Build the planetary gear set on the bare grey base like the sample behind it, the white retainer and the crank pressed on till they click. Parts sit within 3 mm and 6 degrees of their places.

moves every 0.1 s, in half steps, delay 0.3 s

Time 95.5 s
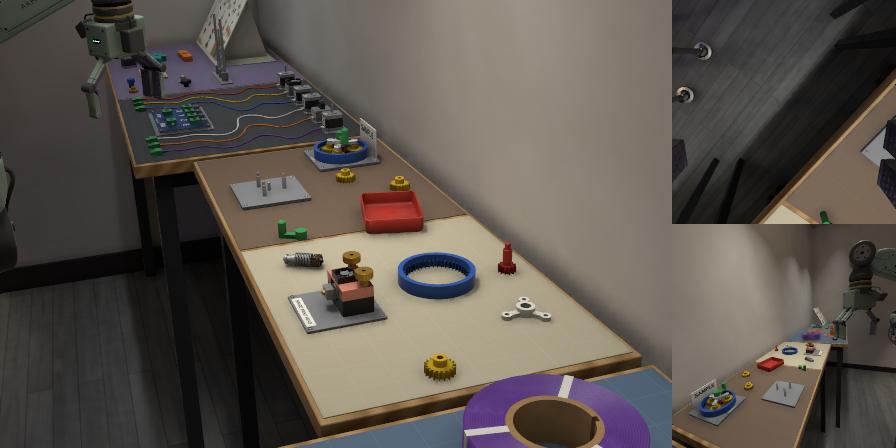C523 R410591604499600504556497583120e335572575

hold
B503502500
B512508499
B524517497
B536524496
B545530496
B549533496
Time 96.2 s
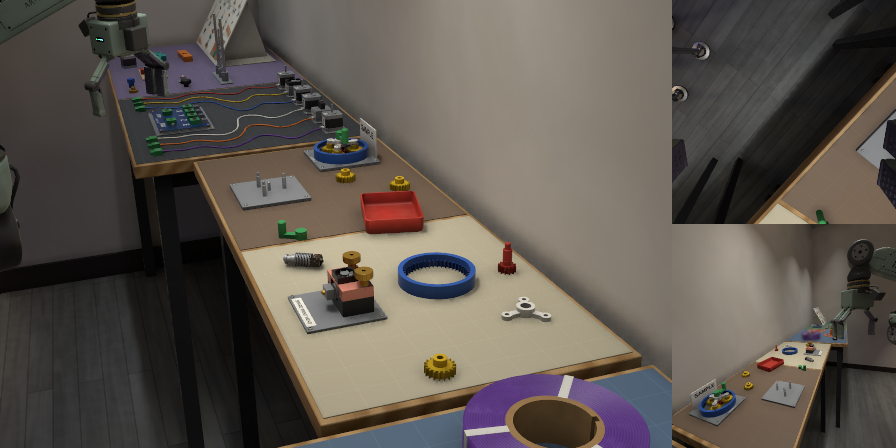C523 R414591608499600505556497583120e339572579

B551534495
B548532495
B543529496
B535524497
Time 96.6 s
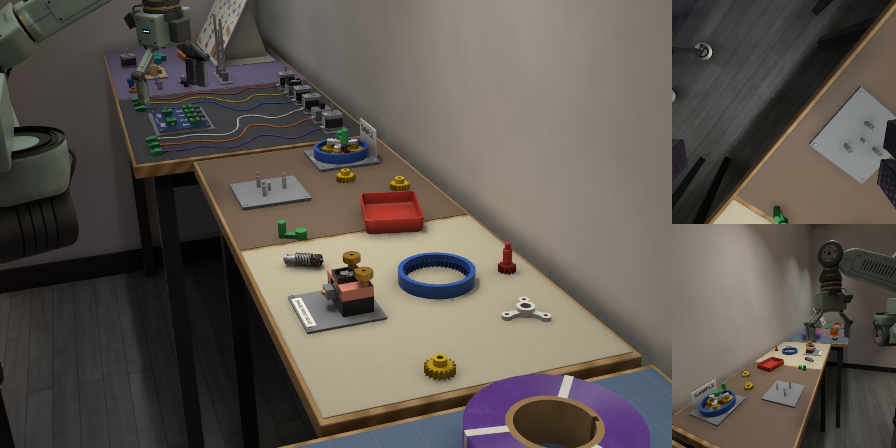C523 R431591627499600504557497582120e355572598

B525517497
B512508498
hold
hold
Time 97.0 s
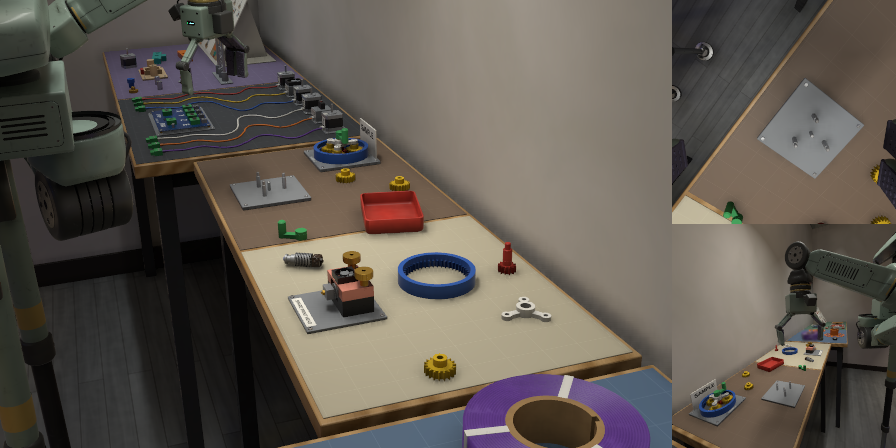C523 R444591641499600504558497581120e368572613

hold
hold
hold
hold
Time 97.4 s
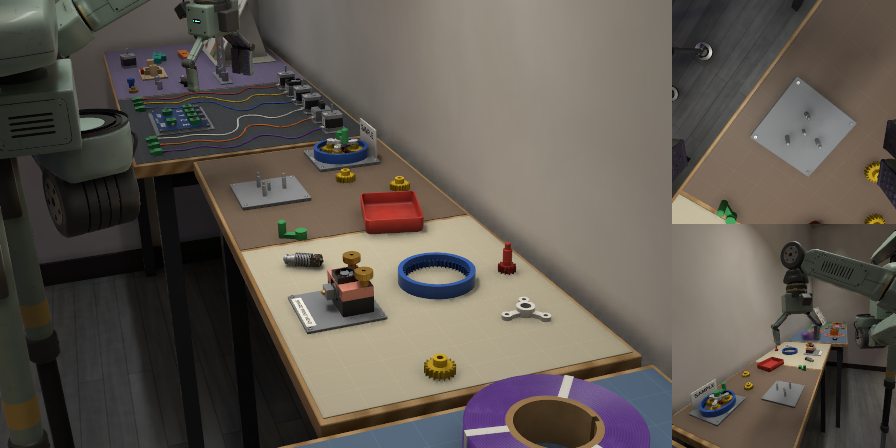C523 R444591640499600504558497581120e369572614

R513502490500500500460e500486494
R532508476503502497460e505482493
R557512457512512492460e510492502
R581516441521522487460e517502511
R597520430527534483460e525508517
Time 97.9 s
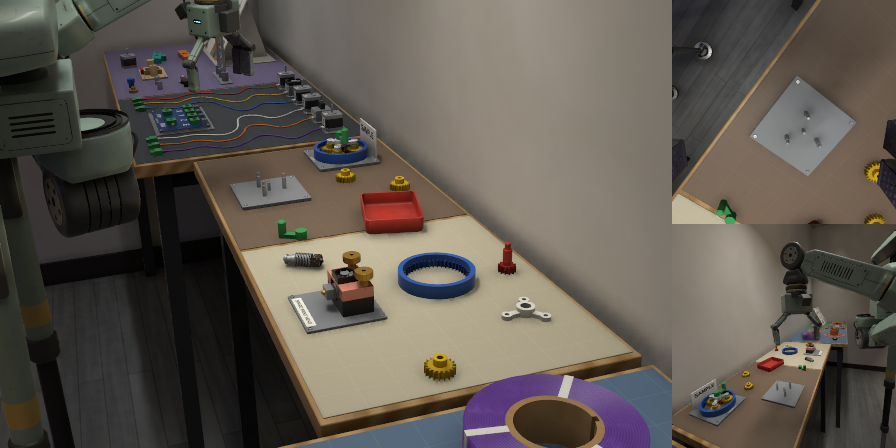C523 R446591639499600505558497581118e369570613

R603522424525546482460e538512523
R606522418517554490500e559508529
R605522420510556498500e578502531
R605524420506556500500e592502530
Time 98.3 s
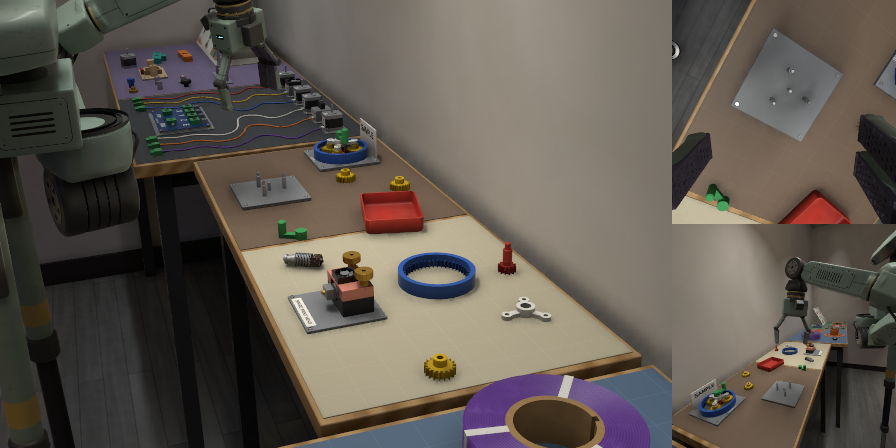C523 R465595626512597520572478566086e375570616

R605524420504556502500e598502526
R604522418504556502500e607502519
R605522420506556500500e608504512
R607524419506556500500e613504504
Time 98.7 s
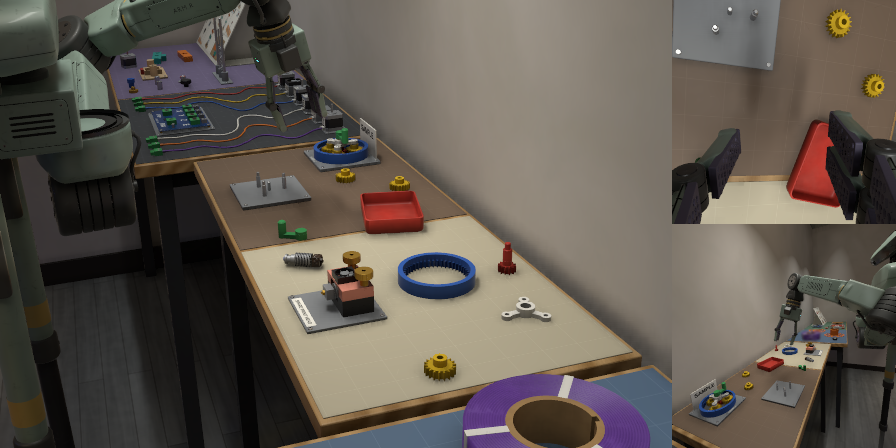C523 R487600608522596520592473529060e395570622

R605522420506556500500e612506497
R606522418509556499500e613508489
R606522418510556498500e612510482
R606524417510556498500e611512473
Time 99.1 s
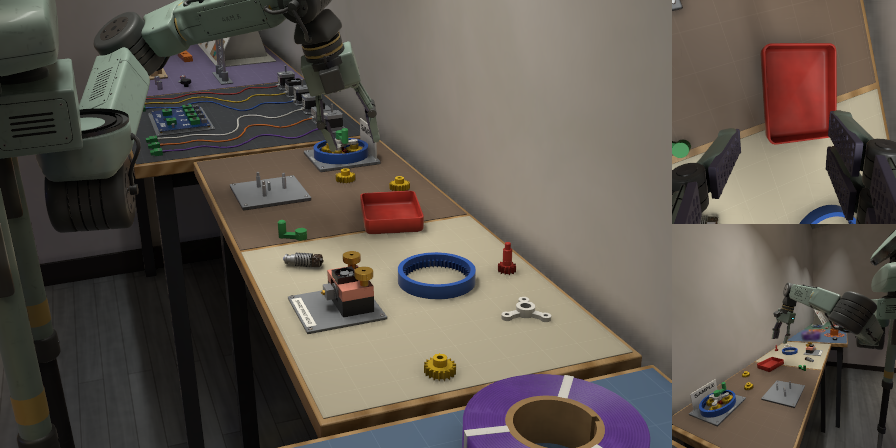C523 R510605591527595514596475489060e419570623

R606524418512556498500e610512466
R604522422515554500500e611508453
R605522420520552504500e615504438
R601522423523544507500e612500423
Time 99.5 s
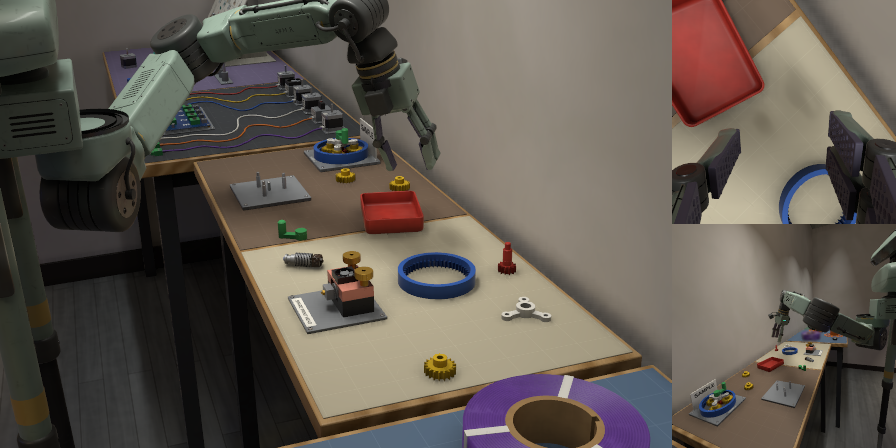C523 R532610573531595509583477450060e443572617

R598522426525538508500e607496410
R579520440522524505500
R561520454516512502500
R539518473508504501500
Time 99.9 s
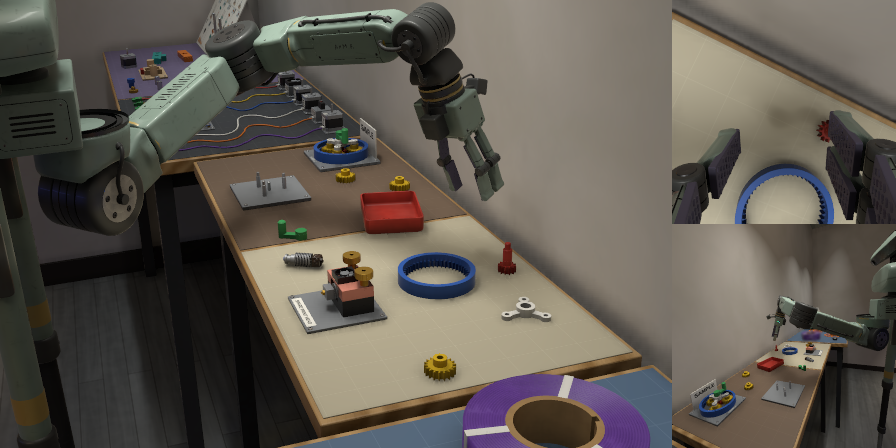C523 R554615556530595511561490421060e468572601

R522516488
R510510498
R503504499
hold
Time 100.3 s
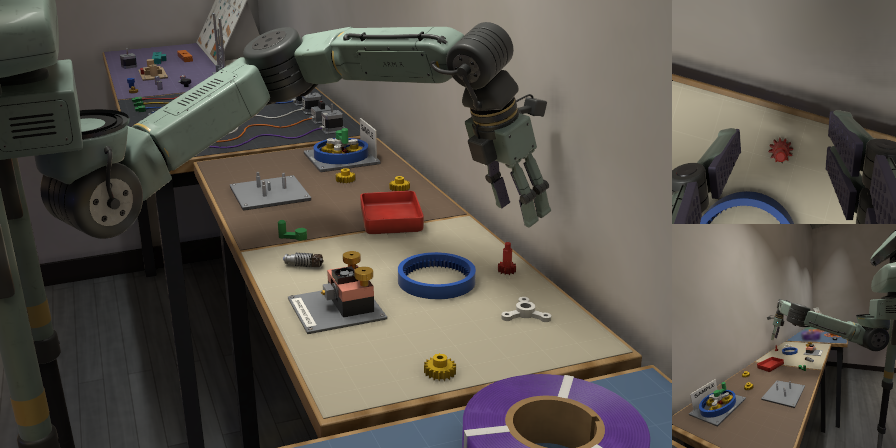C523 R566619548528594518554500416060e478574591

hold
R491508501500498500466
R483520499500494500500
R478536500502488501500e496504509
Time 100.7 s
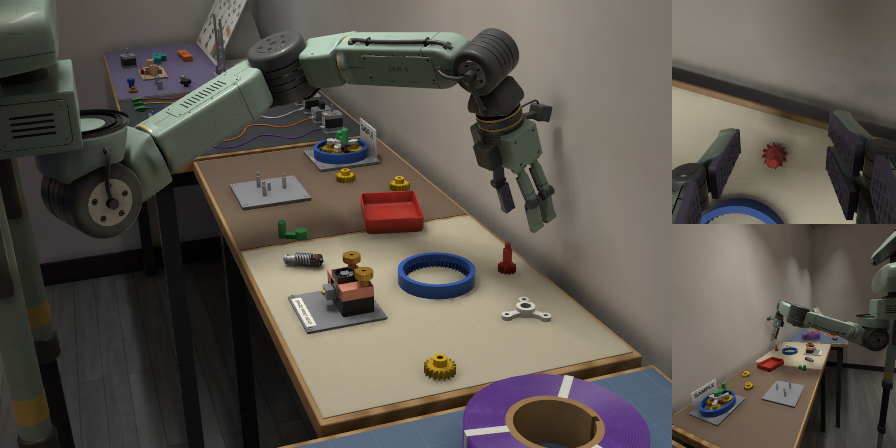C523 R566620547529594518554500416060e478574591

R478550500502484501500e496508509
R485550500500488500500e499514508
R494542500e501518507
R500530500e502514505
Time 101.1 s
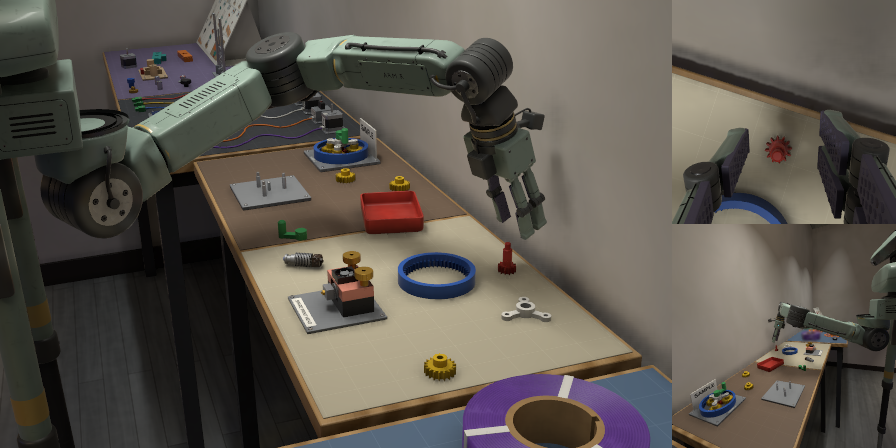C523 R563626547527594521559501419040e477575593

R500520500
R500510500
hold
R500500500500500500482
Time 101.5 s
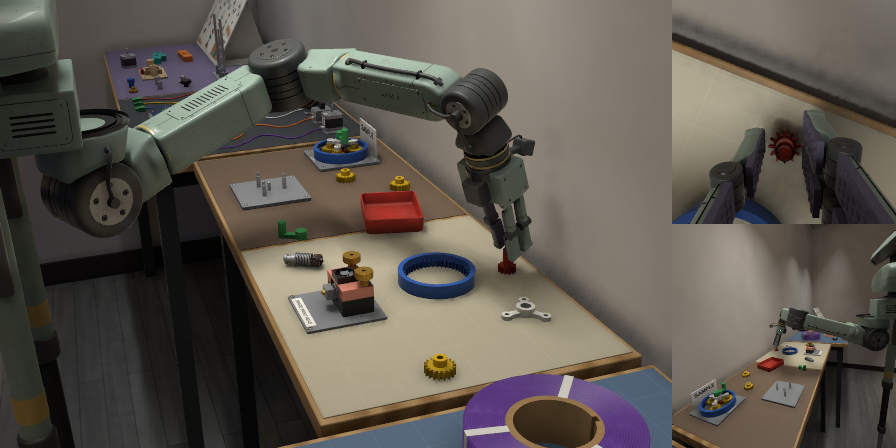C523 R561634547527594521562500422026e477578594

hold
hold
hold
hold
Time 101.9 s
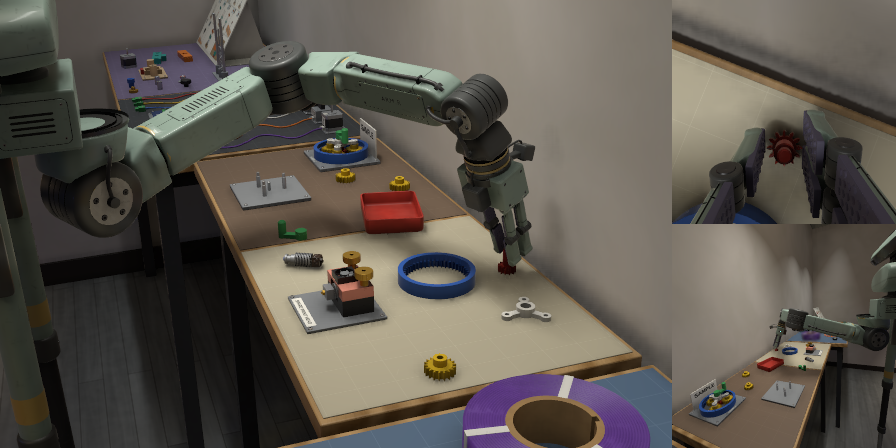C523 R561635547527594521562500421023e477579594

hold
R500500500500500500494
hold
R500496500
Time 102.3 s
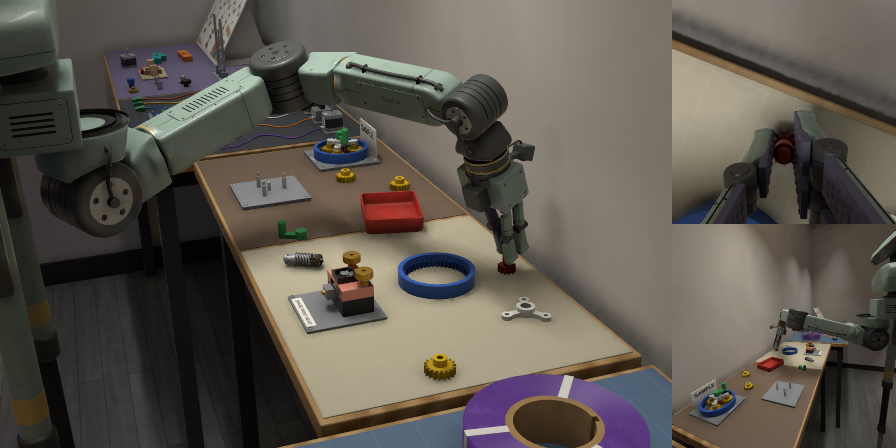C523 R561635547527594521562500421013e477579594

R500486500
R500472500
R500466500
R500466500
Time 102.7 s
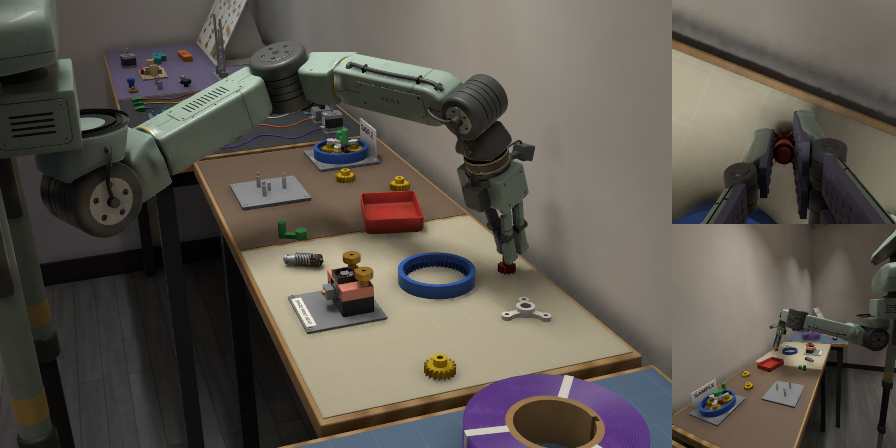C523 R561634547527594521562500421013e477578594

R500480500
hold
hold
R493486506
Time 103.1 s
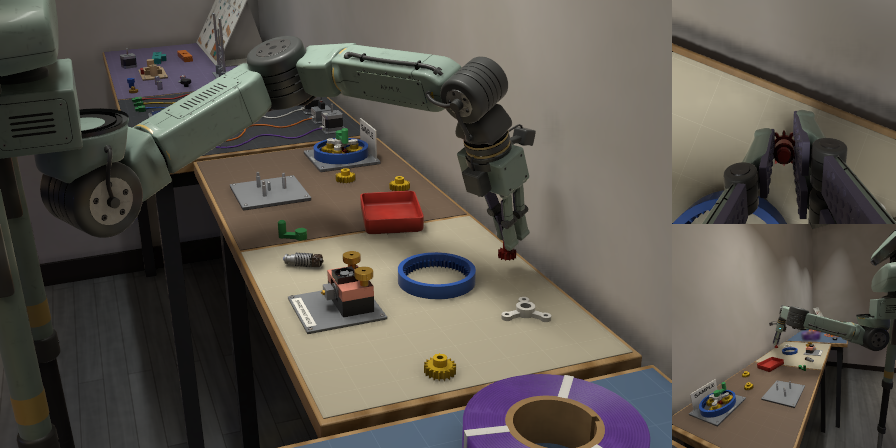C523 R561628547527594521562500421013e477576593

R482468516496500498500e478480517
R464446535491502496500e453486545
R446434551484502491500e435512573
R429444570482500492500
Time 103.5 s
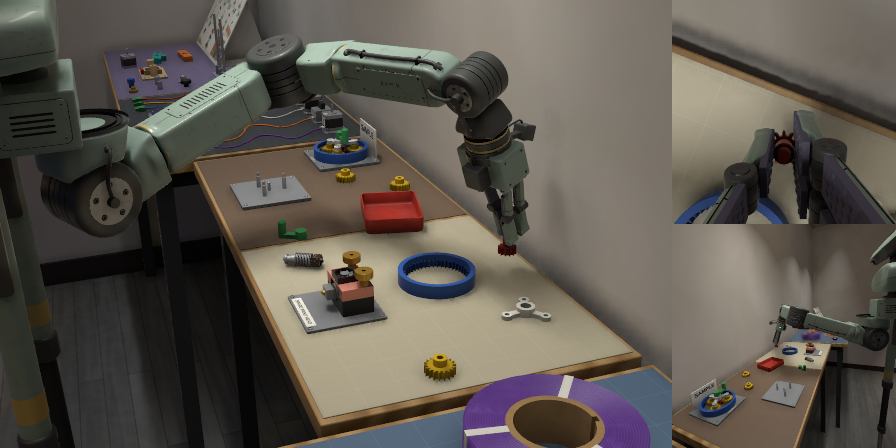C523 R560625548527594521562500421013e475574595

R414460586483498493500
R408480591490496498500e390516577
R405494592497496503500e392512561
R406502591504494506500e398508546
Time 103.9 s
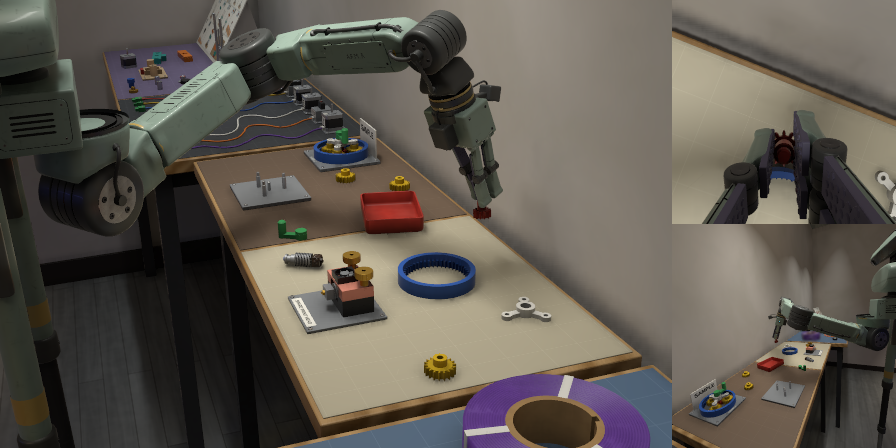C523 R548613560533594510561487422013e456577612

R404502594506492507500e389494536
R401500597506492507500e386494528
R401500597508494508500e389504523
R403502596507494509500e394512516
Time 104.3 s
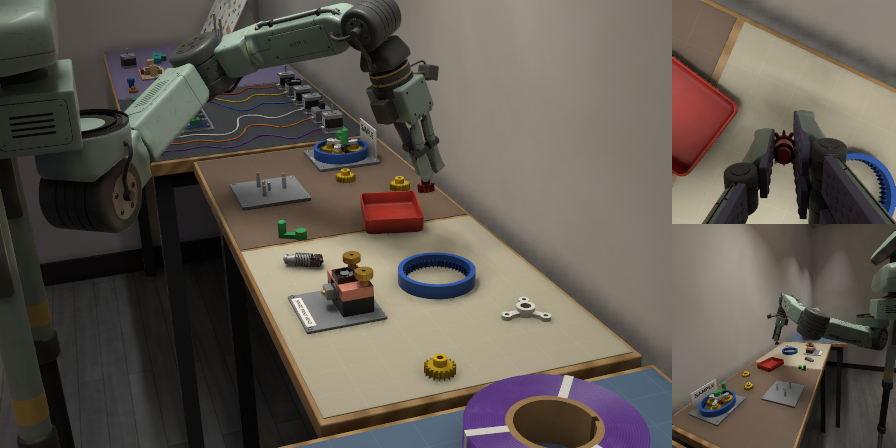C523 R527611580532594511564487424013e433578623

R404502594507494509500e397514509
R402502595507492509500e394518504
R404500594506492507500e399520497
R402502595506492507500e392512488
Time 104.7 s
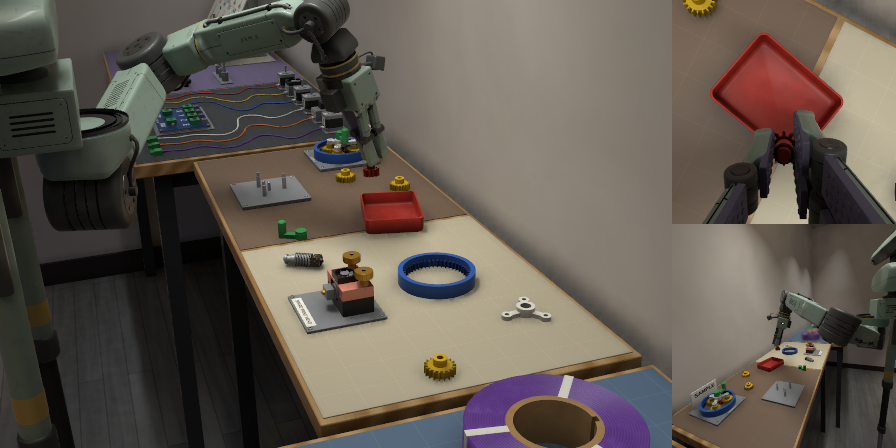C523 R507611601527595516568493427013e409581627

R402504595508494506500e394508479
R406508591507494503500e400516475
R415516584504496500500e412532476
R432528569503498497500e426546480
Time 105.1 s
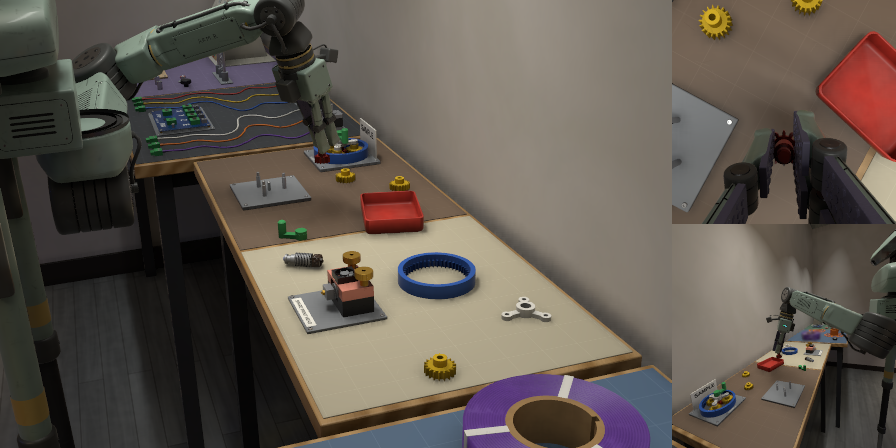C523 R486612621522595522572499430013e386584625

R449536550502498496500e447540482
R471532529e468530489
R486522514
R496512505
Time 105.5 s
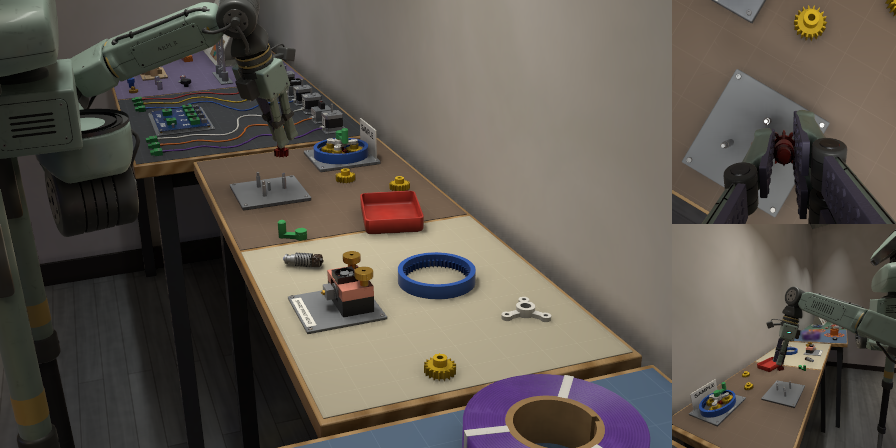C523 R469616637523594525573500432013e369592620

hold
hold
R494514498
R489528495
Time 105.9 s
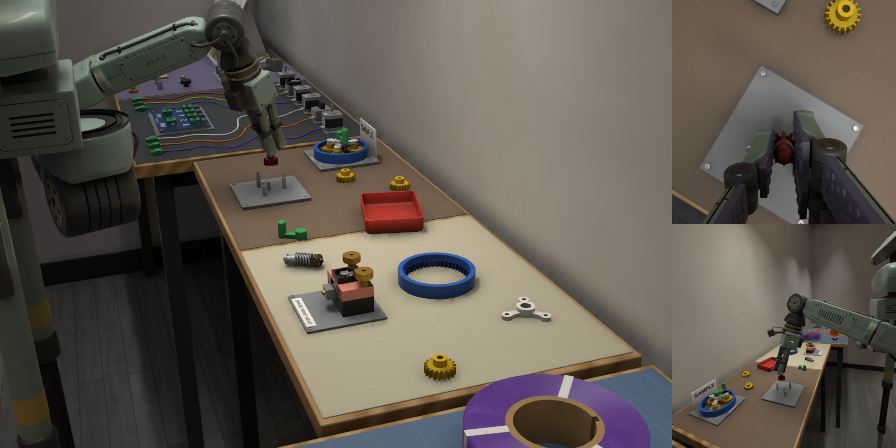C523 R466620640523594525574500432013e368595620

R491536496500498500500
R497538497
R500536500
R500528500e494510498
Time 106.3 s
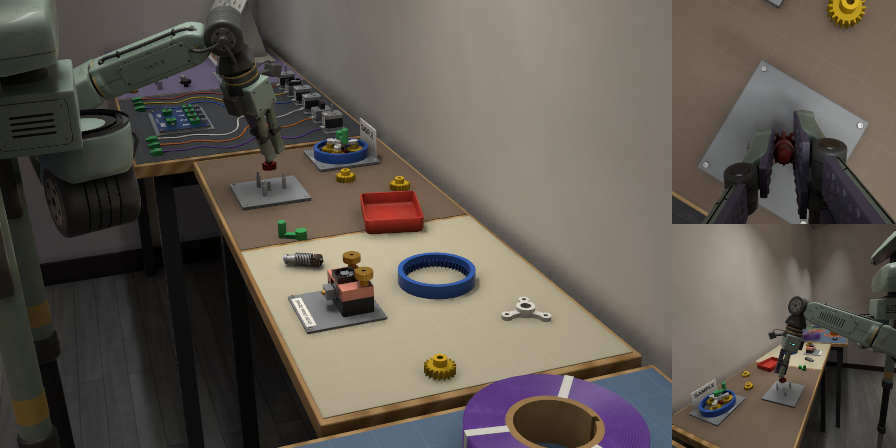C523 R464624639523594526574500432013e366598619

R498522499
R500518500
hold
hold
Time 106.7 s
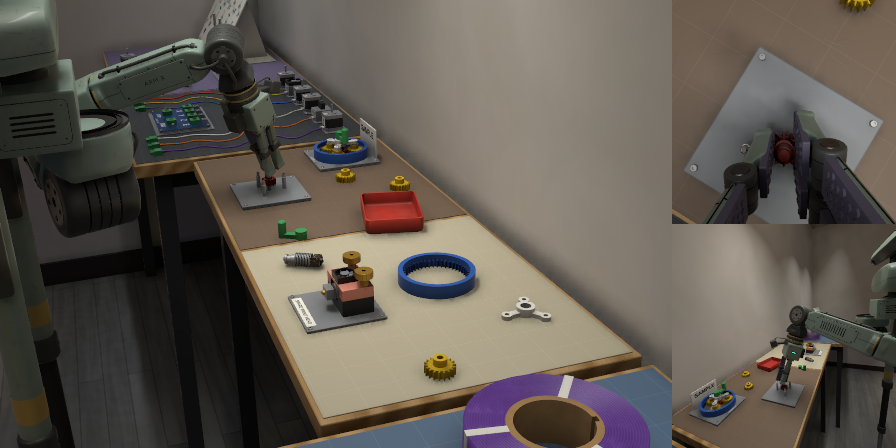C523 R464631639523594526574501433013e364601618

R500500500
hold
R500500500500500500510
R500500500500500500507
hold
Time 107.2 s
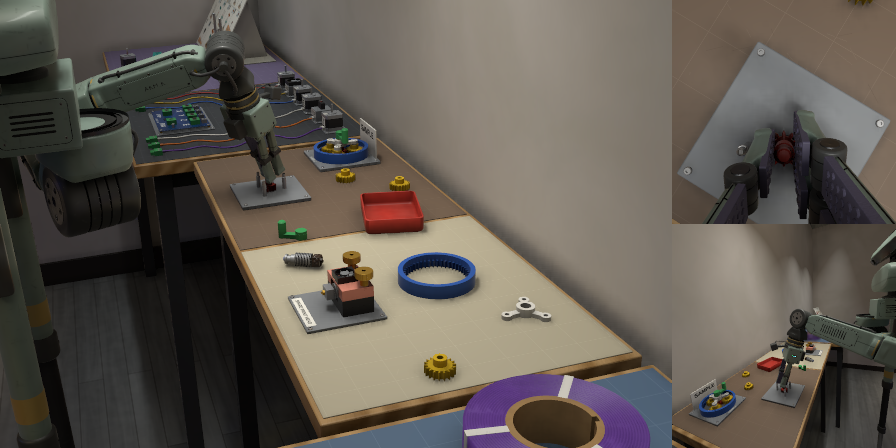C523 R464633639523594526574500433013e364602618

hold
R500498500
R500486500
R502468501498498499520
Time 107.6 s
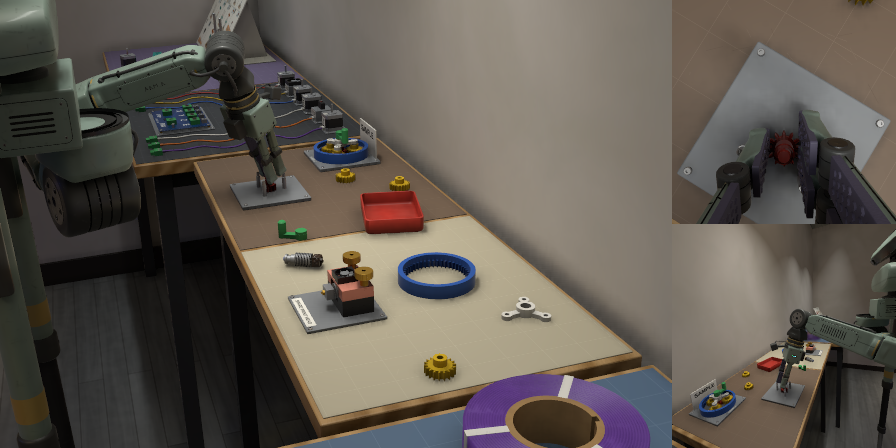C523 R464633639523594526574500433020e364602618

R509442504496494500500
R524428510493484501500e543440516
R555444523488466502500e575436527
R587474536485450500500e605450535
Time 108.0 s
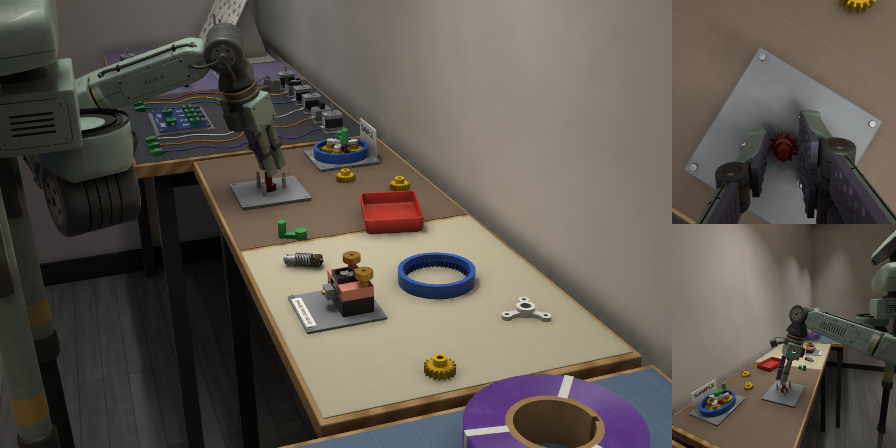C523 R465626640522594525575499434026e367599619

R602494541481442499500e618468534
R600502540479442498500e617478525
R587508536477448503500e614488517
R570516529474458511500e609488509
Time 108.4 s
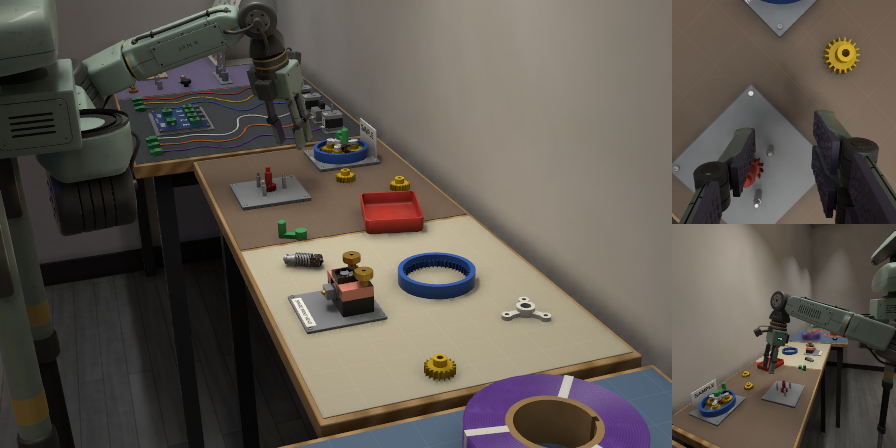C523 R481618646514597519592494463040e387587626

R556524521477468514500e595484501
R541530515484478513500e570484494
R524526510491486507500e541490495
R510522506e517502501
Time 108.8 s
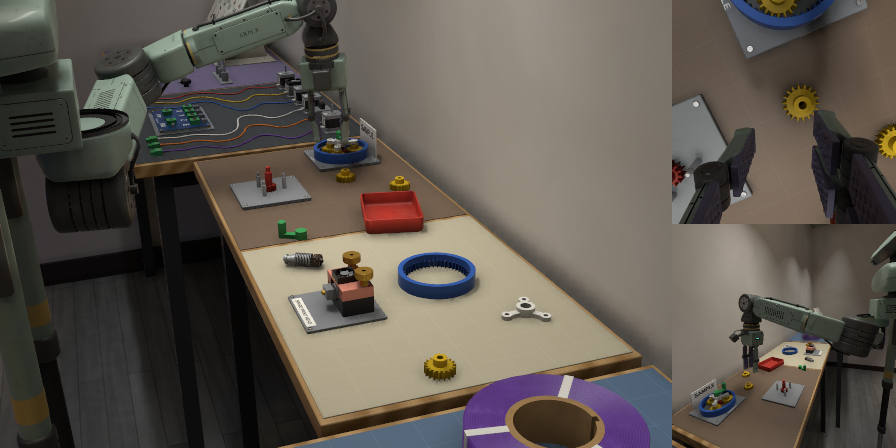C523 R497621652503600504600497495040e411584628

hold
R500504500
hold
R500500500500500500500
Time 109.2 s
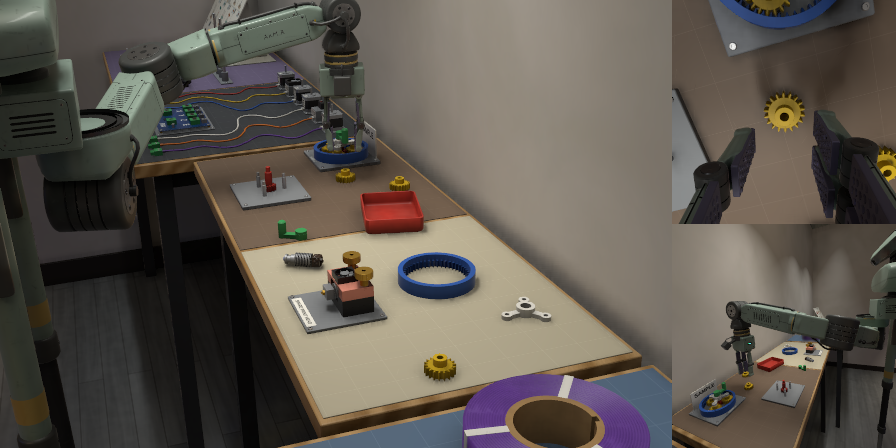C523 R501625654500600499600500502040e417583628

R499504502500500500489
R499516502
R500532500
R500546500500498500500
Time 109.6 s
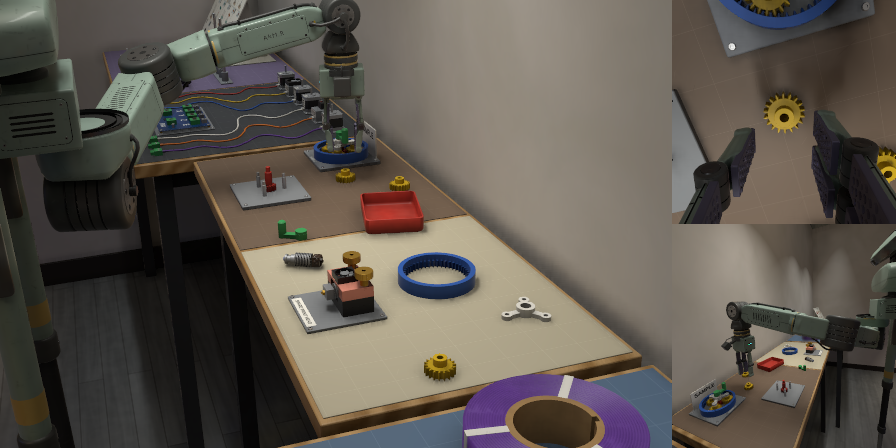C523 R501626654500600500600500502039e416584628

R499550502
R499540502
R500528500
hold
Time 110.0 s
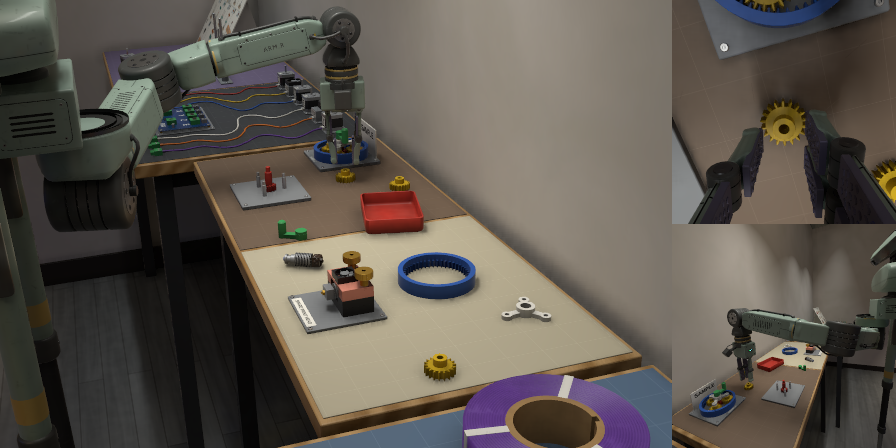C523 R501634654500600500600500502029e415589629

R500504500
hold
R500500500500500500481
hold
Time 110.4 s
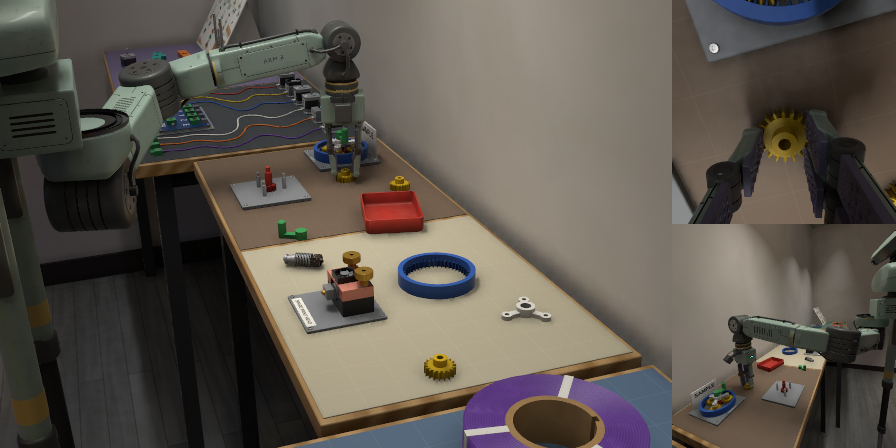C523 R501638654500600500600500502029e415591629

hold
hold
hold
hold
R500500500500500500493
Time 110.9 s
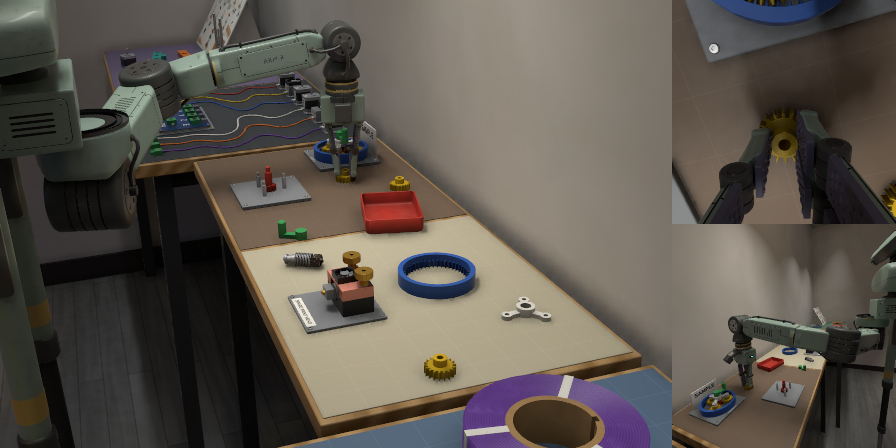C523 R501638654500600500600500502017e415591629

hold
R500492500e501488498
R500480500
R500468500
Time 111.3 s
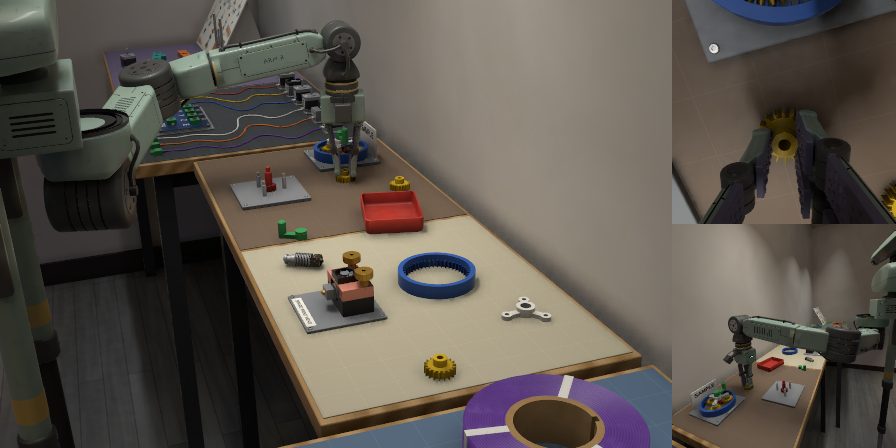C523 R501638654500600500600500502016e415591629

R500464500
R500472500
R500488500
R500498500
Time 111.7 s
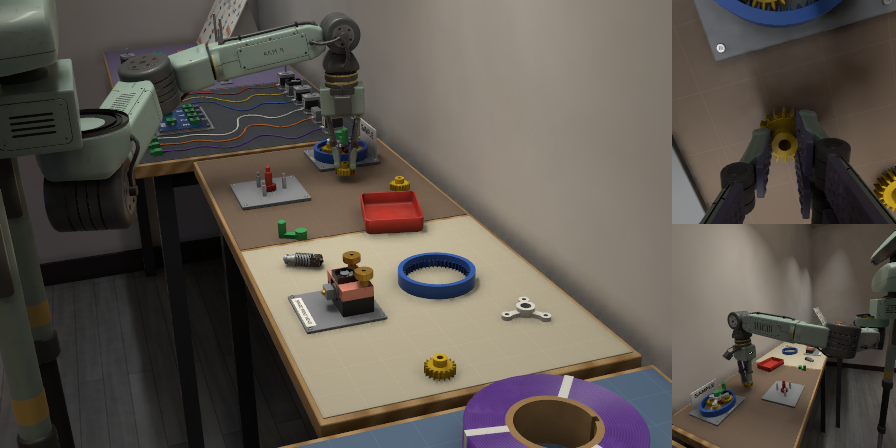C523 R501632654500600500600500503016e415587629

hold
hold
R492488499500498500500
R482472497503492497500
R466454492511476489500e440470494
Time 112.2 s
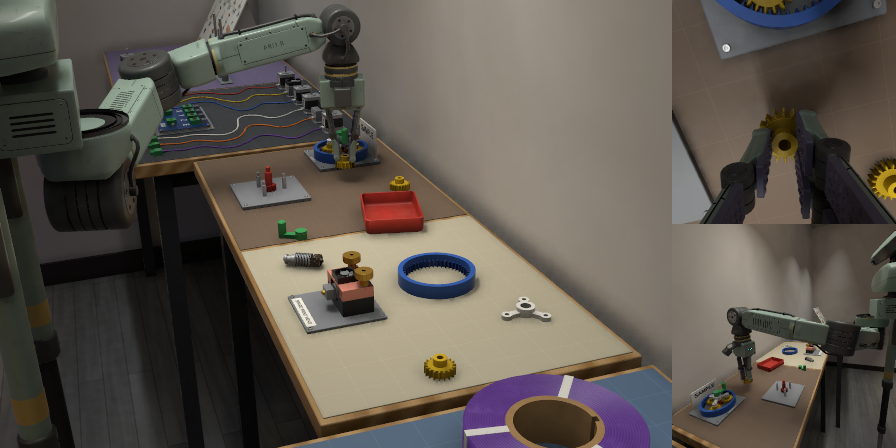C523 R501630654500600500600500502016e416587628

R451444488518462484500
R435444484519452480500
R425454482516446478500
R413472481503442488500e403478472
